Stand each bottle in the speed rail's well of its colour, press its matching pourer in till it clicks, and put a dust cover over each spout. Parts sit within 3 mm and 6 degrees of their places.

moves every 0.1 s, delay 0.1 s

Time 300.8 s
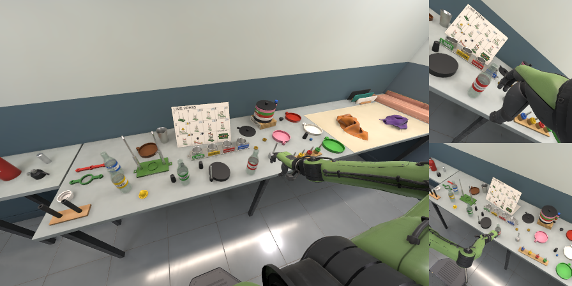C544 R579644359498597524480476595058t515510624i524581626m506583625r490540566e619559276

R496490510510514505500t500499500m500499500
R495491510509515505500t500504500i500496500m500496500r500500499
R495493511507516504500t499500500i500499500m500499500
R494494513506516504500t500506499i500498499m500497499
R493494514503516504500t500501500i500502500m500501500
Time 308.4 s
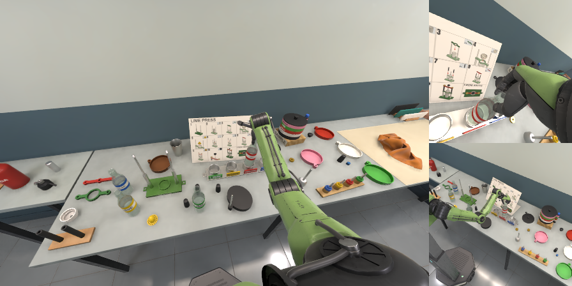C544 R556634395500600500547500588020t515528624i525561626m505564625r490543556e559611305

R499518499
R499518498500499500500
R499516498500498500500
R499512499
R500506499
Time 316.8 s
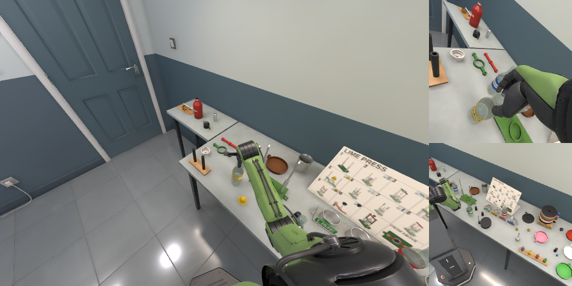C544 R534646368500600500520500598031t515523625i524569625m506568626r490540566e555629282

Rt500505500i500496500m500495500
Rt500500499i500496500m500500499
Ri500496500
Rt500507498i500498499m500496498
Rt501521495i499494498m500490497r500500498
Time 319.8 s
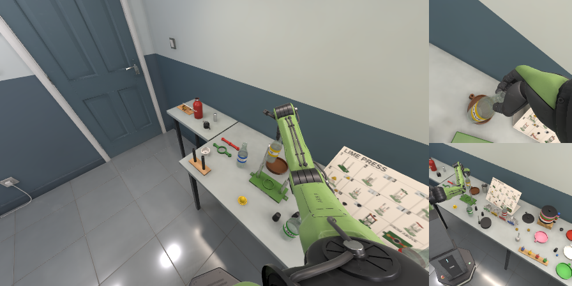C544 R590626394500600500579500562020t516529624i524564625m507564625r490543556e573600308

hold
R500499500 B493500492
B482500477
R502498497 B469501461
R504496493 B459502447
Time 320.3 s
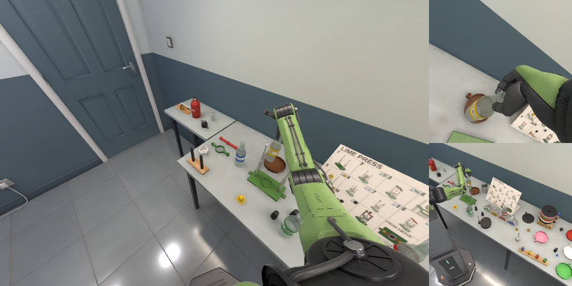C544 R590626394500600499579500562020t517529624i524564625m506563625r490543556e574600306

R504496493 B451503437
R501497497501500500500 B446503432
Rt501532487 B445503432
R497499500 B446503433
B452503439
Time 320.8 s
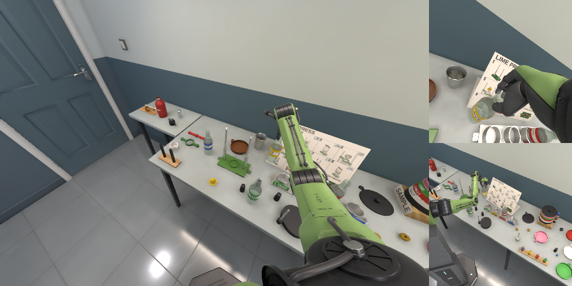C544 R590626394500600500579500562020t517529624i524564625m505563625r490543556e576600303

B459502449
R498500501 B469501463
B481501477
R495501503
R496501504
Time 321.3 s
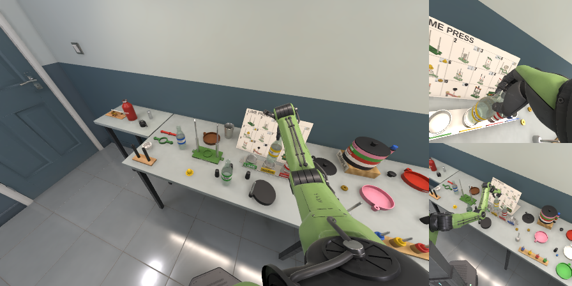C544 R590626395500600500579500562020t517529624i524564625m505563625r490543556e573600309

hold
hold
Rt500532487
hold
hold
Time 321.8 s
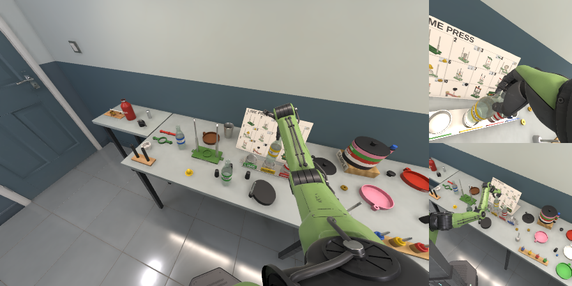C544 R590626394500600500579500562020t516529624i524563625m505563625r490543556e573600308

hold
hold
hold
R500507497
R500515497
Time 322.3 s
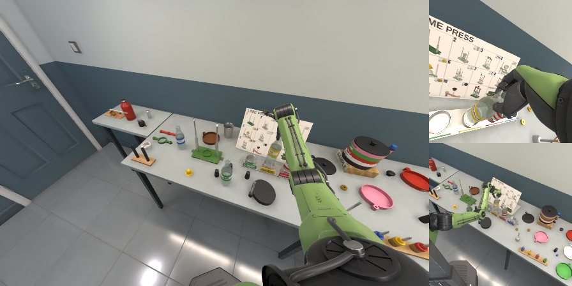C544 R590626394500600500579500562020t516529624i524563625m505564625r490543556e573600308

R499519498
R499518500500499500500
R499517500
R499516500500498500500
R498518501
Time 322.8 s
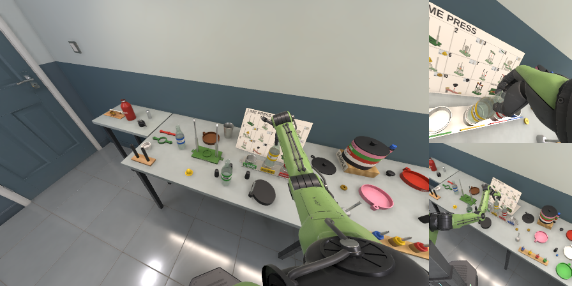C544 R590636394500600500578500563020t516529624i524563625m505564625r490543556e573604305

R498519501500498500500
R499517501500498500500
R499513501500498500500
R499506500
hold
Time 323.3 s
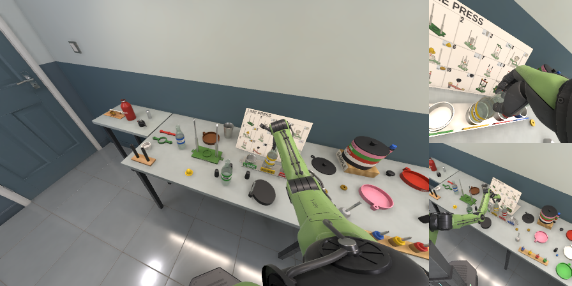C544 R589645394500600500576500565020t516529624i524563625m505564625r490543556e572606304

hold
hold
Rt501524492i498489496m500485493
R500498500t500508498i499496499m500495498
R499492500t500499500i500501500m500501500
R499486501501501500500t500499500i500503500m500502500
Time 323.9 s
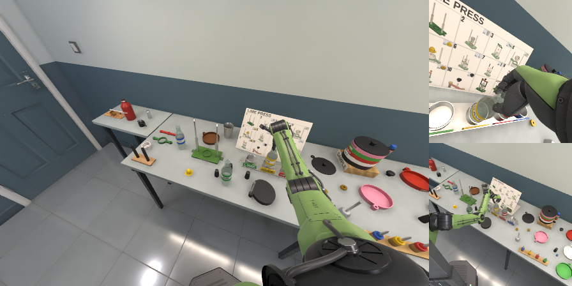C544 R589645394500600500576500565022t516527625i524563625m505564625r490543556e572606304

R499481500t500498500i500504500m500503500
R497479499500501500500t500497500i500504500m500504500
R489484496500499500500t500489500i500511501m500511500r500498504
R480490492500497500500t500489500i500511500m500512500r500497506
R469495488499494500500m501509500r500498508
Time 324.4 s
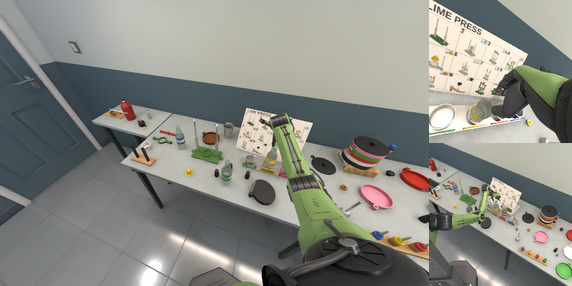C544 R586636393500600501576499566039t516520625i524573626m505573626r490541558e572605305

R461497485499491500500
R455500483500488500500r500500504
R453501482500486500500
R452501483499484500500t499500500
R453501484499483500500i499501500
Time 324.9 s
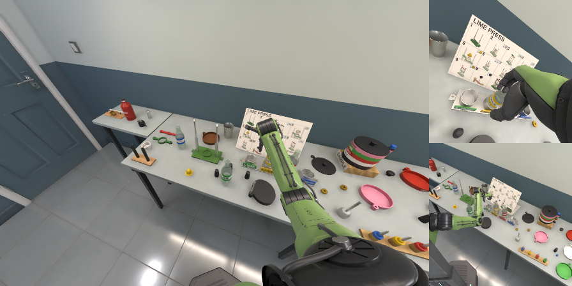C544 R564635384501600501560499580050t516514625i524579625m506579626r490540566e568614298

R455502484500483501500
R456503484500483501500
R457502485500483501500
R458502485499483500500
R458502485499483500500
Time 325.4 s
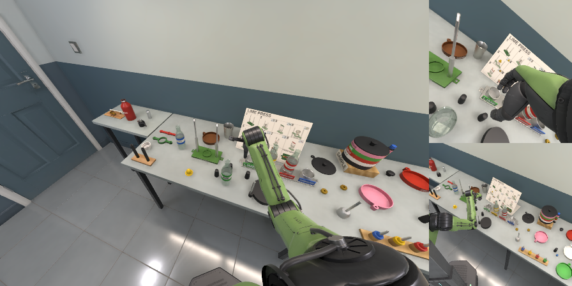C544 R538636375500600500528500596051t515514625i523579625m506579626r490540566e555624291

R460503486500483500500
R464503487500485501500
R468502489500487501500
R476501491500490500500
R484501494500493500500
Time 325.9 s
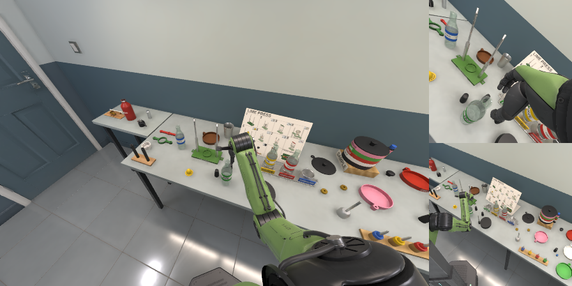C544 R521637369500600501503499600051t515514625i523579625m506579626r490540566e546628287

R492500497
R497500499
hold
hold
R499505501t500505500i500495500m500495500
R499510501
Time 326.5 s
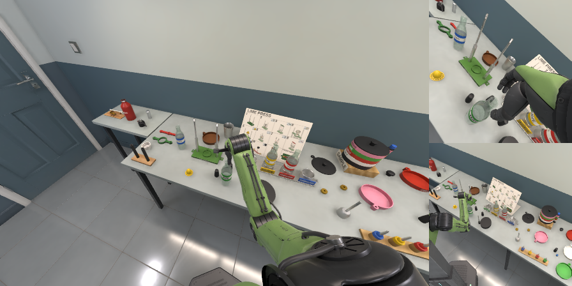C544 R518637368500600501499499600050t515514625i523579625m506579626r490540566e543629286

R499513501500499500500t500505500m500494500
R500515501t500504500i500496500m500494500
R500515500t500504500i500496500m500494500
R500514500t500504500i500496500m500494500
R499511500500499500500t500505500i500496500m500494500
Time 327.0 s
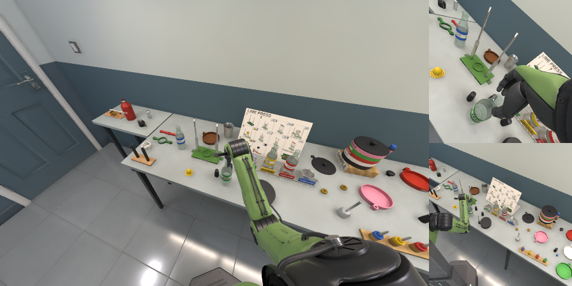C544 R518644368500600500498500600036t515521625i523572625m506570626r490540566e543630283

R499507500t500505500i500496500m500494500
R500503500t500505500i500496501m500494500
Rt500500499i500496500m500499499
Ri500495500m500500499
Ri500494499
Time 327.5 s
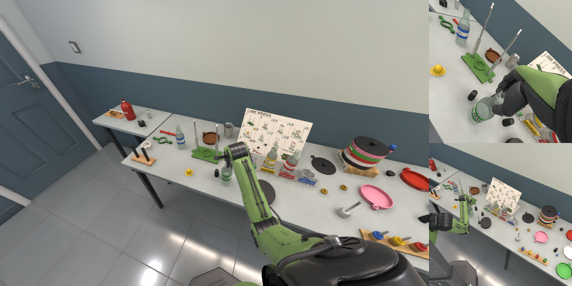C544 R518647368500600500497500600026t515525625i523566626m506564626r490540566e543631282

hold
Rt500505499i500498499m500498499
R500498500t502519496i499493498m499492497r500501498
R500490500t503530490i498487495m499486494r500500497
R500479501500501500500t504532488i498484494m499485493r500500497
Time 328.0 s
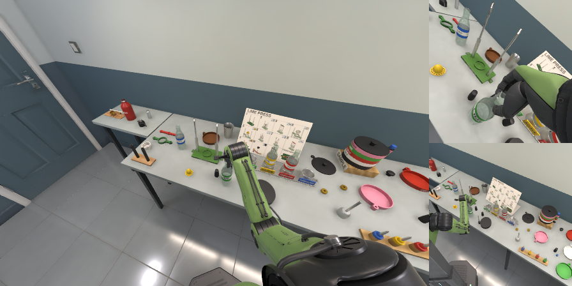C544 R518647368500600500497500600023t515525624i524563625m506564625r490540565e543631282

R503470503500503500500t502524492i498486495m500487495r500500497
R508466507500505500500t502523493i498487496r500500497
R516469513500509500500t503526491i497485495m500486494r500500497
R525476520500512500500t503530489i497484494m499485493r500501497
R533483527500515500500t504531488m499484493r500501497
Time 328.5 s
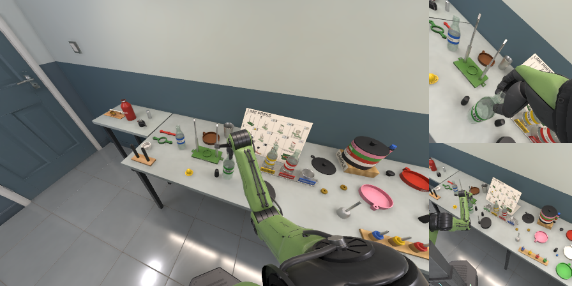C544 R522633371500600500506500600021t515527624i524562625m507563625r490540560e544626290

R538488531500516500500
R540494532500515499500t504531488i497483494r500501498
R542498533500514499500
R542501532500513500500
R541502532501512500500
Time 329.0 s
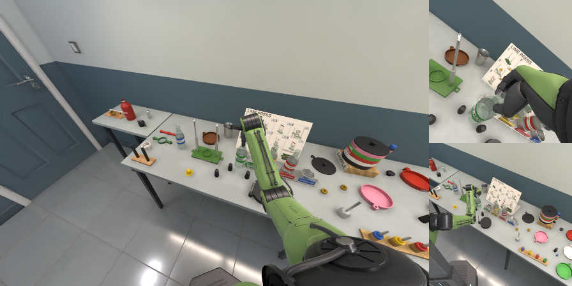C544 R544628390500600499535501594020t515527624i524562625m506563625r490542556e555612305

R538503529501509500500
R533503525501506499500
R525503519501504499500
R516502513
R508501506500501500500
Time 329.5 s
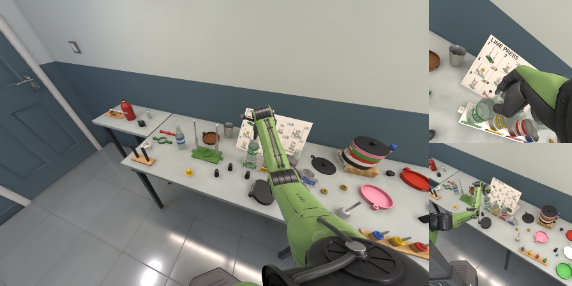C544 R560630403500600500548500588020t515527624i524561625m506563625r490542556e558604311

hold
R500499499
R500499499501500500500
R500499499
hold
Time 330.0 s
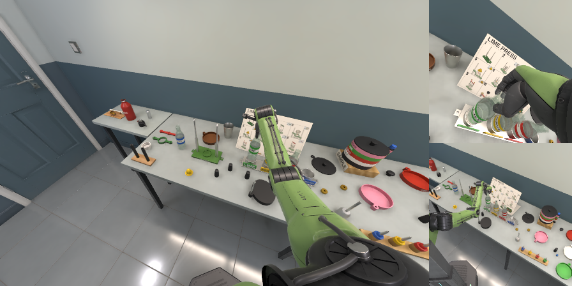C544 R563630404500600500549500587020t515527624i524561625m506563625r490542556e559603312

R499501500
R498507502500499500500
R498513503500498500500
R499516501
R500517499t505532488r500501499
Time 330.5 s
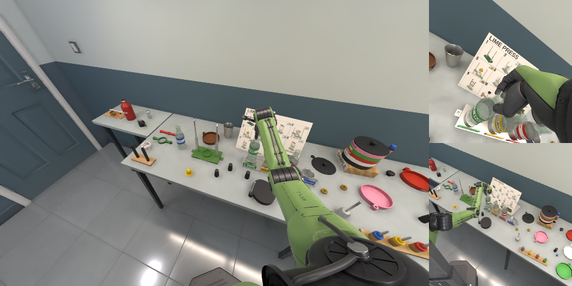C544 R562633405500600500547500588020t515527624i524561625m506563625r490542556e558604312

R501519499500499500500
R501520499
R501518499
R501514499
R501507499
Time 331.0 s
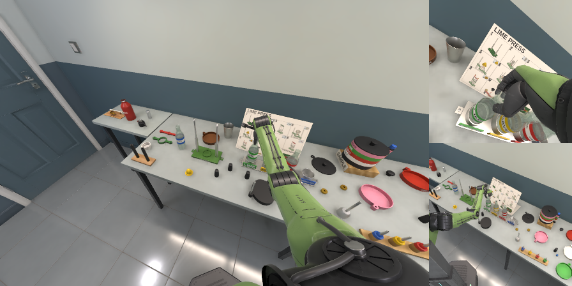C544 R563643405500600500546500589020t515527624i524562625m506563625r490543555e558606310

R500502499
hold
hold
R500500500t503524492i497487495m499489495
R500498500t501509498i499496499m500496499
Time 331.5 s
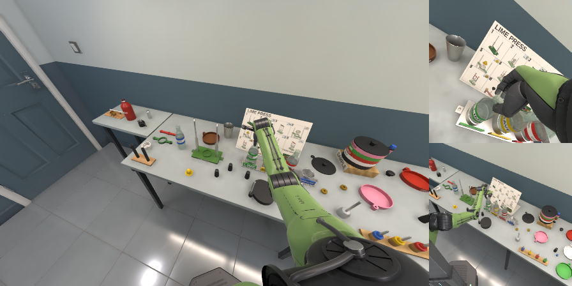C544 R563645405500600500546500589021t515527624i524562625m506563625r490543555e558607309

R500493500t500499500i500501500m500501500
R500486501t500498500i500502500m500502500
R500479501500501500500t500497500i500503500m500503500
R502476501500502500500t500497500i500504500m500504500
R507480504500502500500t500490500i500513500m500511500r500498504
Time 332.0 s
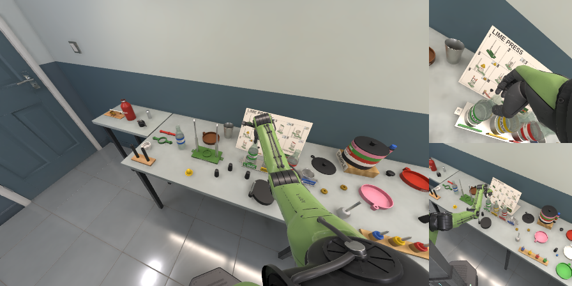C544 R563639405500600500547500588027t515523624i524565626m506566625r490543555e558605310

R512485509500502500500i500514500m500513500r500497506
R514492511r500498508
R512496510500501500500
R507499505r500500504
R503499501
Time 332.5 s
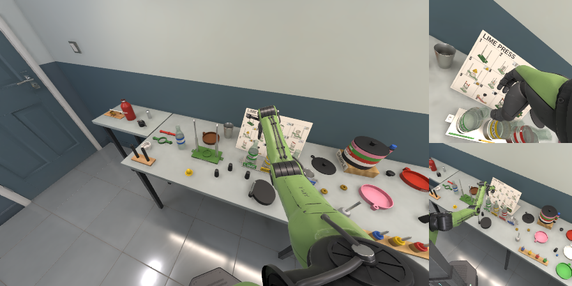C544 R569633409500600500550500587051t515514624i524579626m506579625r490540564e559599315

Rr500500502
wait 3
R500500500
R500500500
hold
hold
B502500503
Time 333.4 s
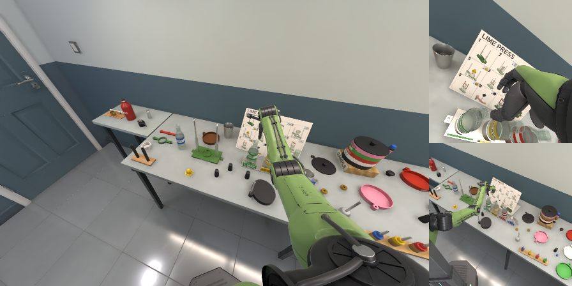C544 R570633410500600500550500587051t515514624i524580626m506580625r490540566e559598315

B509500513
B519500527
R496502503 B529501537
R496503505 B536501543
B542501552
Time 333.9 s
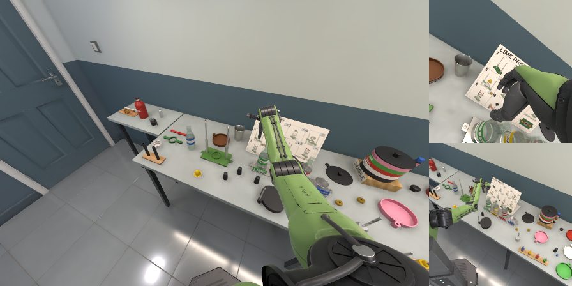C544 R569633410500600501550500587051t515514624i524580626m506580625r490540566e556598319

R499500500 B546501560
B547502566
B547502567
B545502564
B541501558
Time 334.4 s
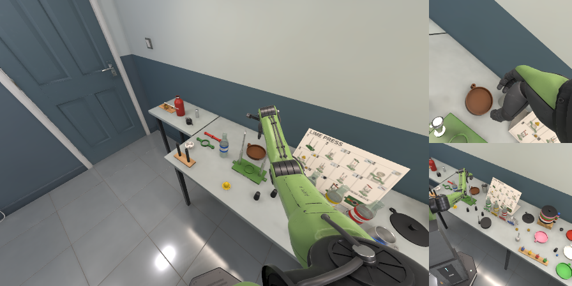C544 R569633410500600500550500587051t515514624i524580626m506580625r490540566e556598319

B534501549
B526500539
R501497497 B517500525
R502498497 B507499511
R503498497
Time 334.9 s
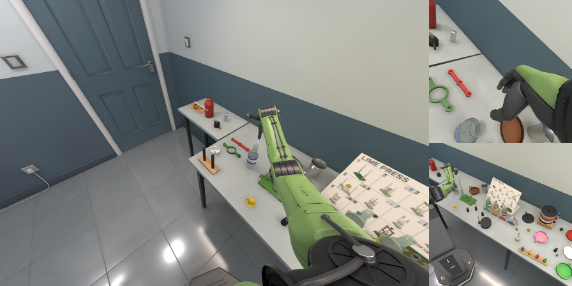C544 R570633409500600500550500587051t515514624i524580626m506580625r490540566e560598314

hold
hold
hold
hold
hold
